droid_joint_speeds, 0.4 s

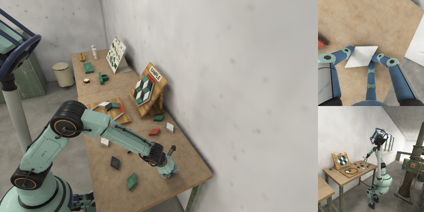R joints 22 22 96 31 30 49, 565 -176 23, 43 4 -90, -4 -100 -6, 32, tips 0 -52 147, 7 6 147, -9 6 147. Torso joints 151. Base. Camera 278 -595 871, 33 70 -63, 91 -41 3

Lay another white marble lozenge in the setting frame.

[-0.16, -0.30, 0.08, -0.27, 0.18, 0.27, 0.88, 0.000, 0.000, 0.000, 0.000, 0.000, 0.000, 0.000, 0.000, 0.000, 0.000, 0.000, 0.000, 0.000]
